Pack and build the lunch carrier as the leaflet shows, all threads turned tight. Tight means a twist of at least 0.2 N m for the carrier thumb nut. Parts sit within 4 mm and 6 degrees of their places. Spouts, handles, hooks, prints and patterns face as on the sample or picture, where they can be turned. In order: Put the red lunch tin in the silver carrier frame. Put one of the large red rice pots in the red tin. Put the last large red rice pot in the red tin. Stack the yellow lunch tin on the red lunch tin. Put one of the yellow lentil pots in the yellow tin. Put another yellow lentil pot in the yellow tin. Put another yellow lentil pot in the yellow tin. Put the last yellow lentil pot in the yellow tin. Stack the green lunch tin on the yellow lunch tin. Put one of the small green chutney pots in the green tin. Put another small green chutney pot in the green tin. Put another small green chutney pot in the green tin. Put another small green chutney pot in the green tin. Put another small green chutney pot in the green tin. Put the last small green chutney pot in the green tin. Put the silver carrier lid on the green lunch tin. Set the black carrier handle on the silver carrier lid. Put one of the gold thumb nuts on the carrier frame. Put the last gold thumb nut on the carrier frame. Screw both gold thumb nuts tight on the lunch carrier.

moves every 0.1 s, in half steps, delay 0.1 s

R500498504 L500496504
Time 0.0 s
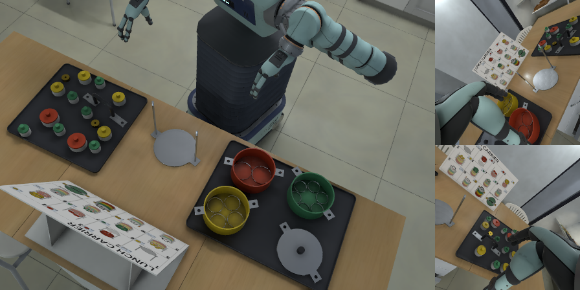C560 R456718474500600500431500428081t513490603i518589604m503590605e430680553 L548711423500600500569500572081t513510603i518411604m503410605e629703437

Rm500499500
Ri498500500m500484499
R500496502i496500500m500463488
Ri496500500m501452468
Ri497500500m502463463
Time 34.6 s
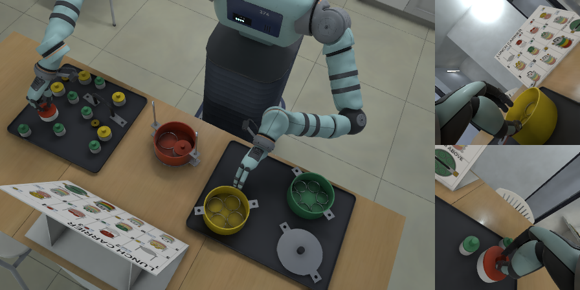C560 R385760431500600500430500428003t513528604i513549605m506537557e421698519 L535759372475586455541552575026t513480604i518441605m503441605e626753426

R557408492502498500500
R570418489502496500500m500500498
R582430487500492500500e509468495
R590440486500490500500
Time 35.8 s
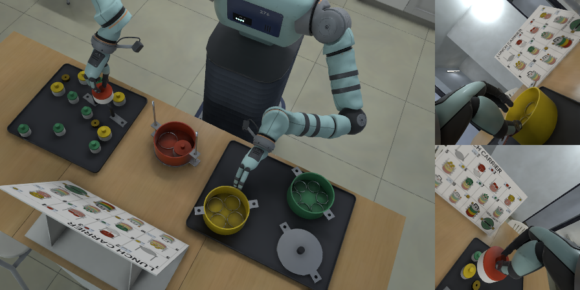C560 R438721422500600500441499419003t513528604i513549605m506538553e427680513 L535759371475586455541552575026t513480604i518441605m503441605e626753426

R598460484500492500500
R598464484500490500500
R600478485500490498500
R598496484500490498500
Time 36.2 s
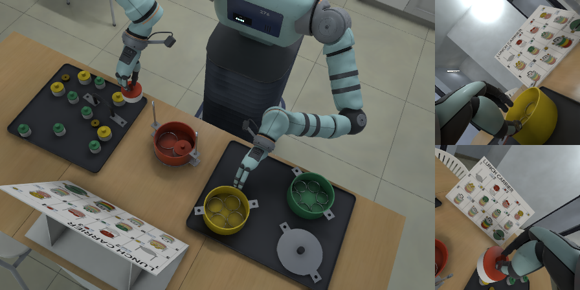C560 R460713418499600500447499415003t513528604i513549605m506538553e433674502 L535759371475586455541552575026t513480604i518441605m503441605e626753426

R584528487500492500500
R563560491
R539584494
R520596498
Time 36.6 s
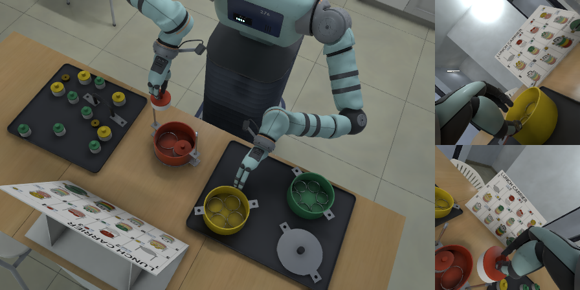C560 R478719415499600500451500413003t513528604i513549605m506538553e439674491 L535759371475586455541552575026t513480604i518441605m503441605e626753426

R508600501
R502600504
R500592504
R500580502
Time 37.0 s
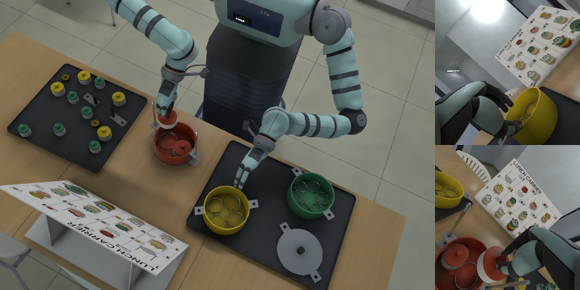C560 R481742415499600500451500413003t513528604i513549605m506538553e438684486 L535759371475586455541552575026t513480604i518441605m503441605e626753426

R500556502
R500530502
R500512502
hold
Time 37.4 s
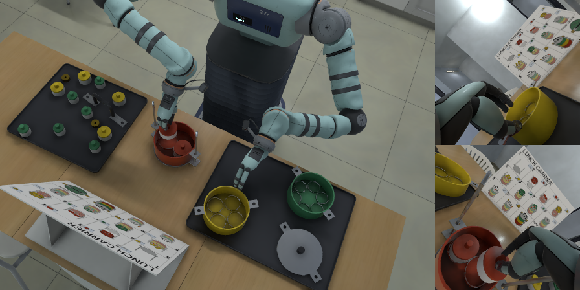C560 R481755415500600500451500413003t513528604i513549605m506538553e438692483 L535759371475586455541552575026t513480604i518441605m503441605e626753426

hold
hold
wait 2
R498498504
hold
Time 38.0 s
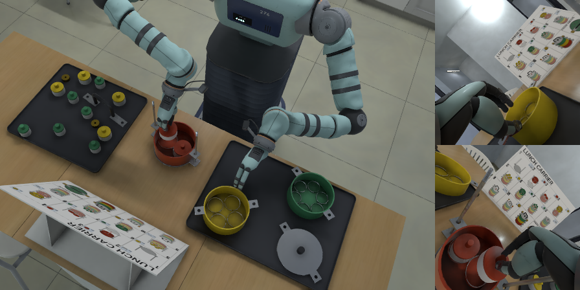C560 R481756415500600500451500413003t513528604i513549605m506538553e438692483 L535759371475586455541552575026t513480604i518441605m503441605e626753426

hold
hold
R500506502496500502500
R500516504494500501500
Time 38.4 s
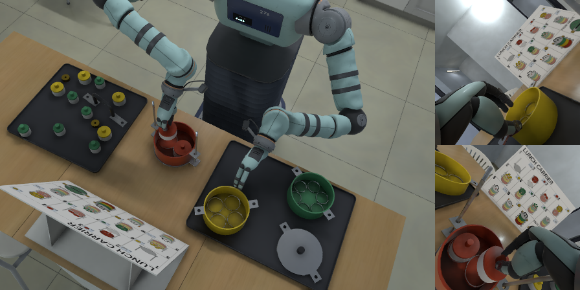C560 R480756415499600499451499413003t513528604i513549605m506538553e438692484 L535759371475586455541552575026t513480604i518441605m503441605e626753426

R502530504
R502540502498500500500
R500538502
R500526502
